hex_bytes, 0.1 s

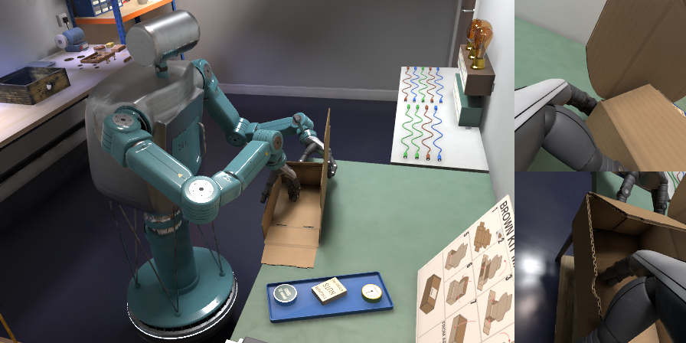R 4 785 1103, -27 94 -20, 78 34 53, 96, tips 16 -12 123, 21 106 124, 4 105 125. L 131 762 1224, -39 36 -85, -92 -12 37, 89, tips 15 2 125, 21 -102 126, 4 -102 126. Base. Camera 1582, -4 52 85, 100 8 0

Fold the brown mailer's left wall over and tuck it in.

8008008008008008000008008008008008008008008008007F87FE7D68CD7A07C300080085A7F480D7EA7F48007E7800800800800
